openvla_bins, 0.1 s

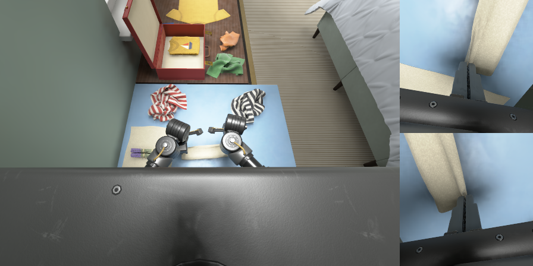R 133 51 818, 0 40 91, -10 -91 40, 2. L -81 72 809, 0 40 92, 10 91 -40, 2. Base. Head 0 66. Camera 1617, 0 -41 -91

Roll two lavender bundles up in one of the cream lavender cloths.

128 128 130 128 128 128 0 128 127 130 128 128 128 0 128 128 128 128 128
